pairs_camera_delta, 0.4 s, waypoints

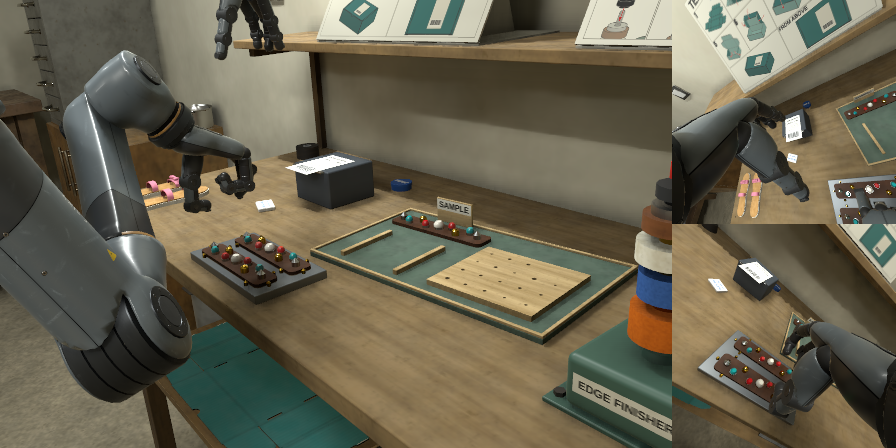R -160 -27 909, 12 92 38, 80 -32 52, 27, tips 17 17 108, 27 77 109, 6 44 74, -13 40 67. L -134 -272 954, 8 93 35, -57 33 -75, 96, tips 17 13 122, 29 -106 123, 6 -107 125, -18 -107 121. Camera 392, -8 -93 -35

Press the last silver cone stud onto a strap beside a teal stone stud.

R: position x=+38 y=-7 z=-71 rotation rx=-0.2 ry=+0.2 rz=+0.0 grip=+1 thumb thumb_x=+0 thumb_y=-1 thumb_z=+0 index index_x=+0 index_y=+0 index_z=+0 middle middle_x=+0 middle_y=+0 middle_z=+0 ring ring_x=+0 ring_y=+0 ring_z=+0 | L: position x=+0 y=+0 z=+0
